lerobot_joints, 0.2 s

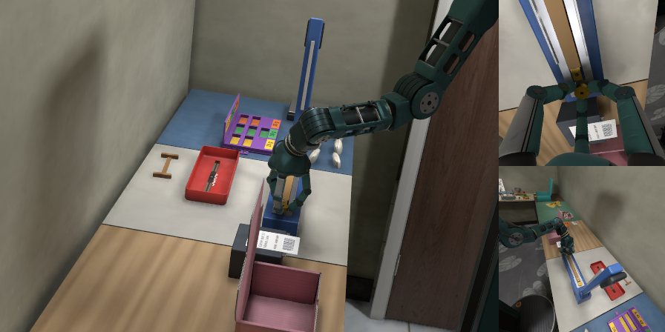R joints -36 21 65 -40 -80 -95, 464 197 96, 0 0 -100, -73 69 0, 23, tips 0 -20 152, 17 10 152, -17 10 152. Torso joints 833. Base. Camera 356 1818 938, 11 -90 -42, -98 -17 11
{"j1.pos": -36.5, "j2.pos": 20.9, "j3.pos": 64.9, "j4.pos": -40.0, "j5.pos": -80.2, "j6.pos": -95.2, "grip.pos": 16, "thumb_x.pos": 0.0, "thumb_y.pos": -20.0, "thumb_z.pos": 151.8, "index_x.pos": 17.4, "index_y.pos": 10.0, "index_z.pos": 152.3, "middle_x.pos": -17.1, "middle_y.pos": 9.9, "middle_z.pos": 152.5, "t1.pos": 832.8, "forward.pos": 0.0, "left.pos": 0.0, "turn_left.pos": 0.0}

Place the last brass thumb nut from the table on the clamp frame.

{"j1.pos": -36.5, "j2.pos": 20.7, "j3.pos": 66.6, "j4.pos": -39.9, "j5.pos": -81.2, "j6.pos": -96.1, "grip.pos": 18, "thumb_x.pos": 0.0, "thumb_y.pos": -21.9, "thumb_z.pos": 151.8, "index_x.pos": 19.3, "index_y.pos": 11.0, "index_z.pos": 152.3, "middle_x.pos": -19.1, "middle_y.pos": 10.9, "middle_z.pos": 152.5, "t1.pos": 832.8, "forward.pos": -0.1, "left.pos": 0.0, "turn_left.pos": 0.0}
